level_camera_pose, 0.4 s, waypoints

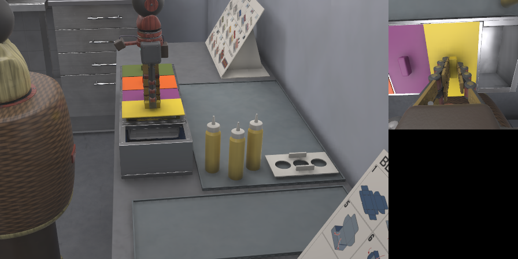R -112 602 1307, 1 100 0, 13 0 -99, 15. Base. Camera 749, 0 47 88, 100 -1 0
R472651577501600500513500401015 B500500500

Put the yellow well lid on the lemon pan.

R472653577501600500513500401009
